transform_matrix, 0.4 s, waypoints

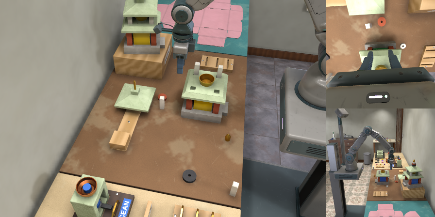R 550 -3 190, 0 0 -100, 9 -100 0, 40. Base. Camera 383 860 873, 18 -67 -72, -96 -26 0
matrix: 0.996 0.089 -0.003 0.550 0.089 -0.996 -0.003 -0.003 -0.004 0.003 -1.000 0.190; gripper: 0.040
base: 0.000 0.000 0.000

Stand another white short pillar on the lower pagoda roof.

matrix: 0.991 0.131 -0.004 0.607 0.131 -0.991 0.004 0.044 -0.003 -0.004 -1.000 0.119
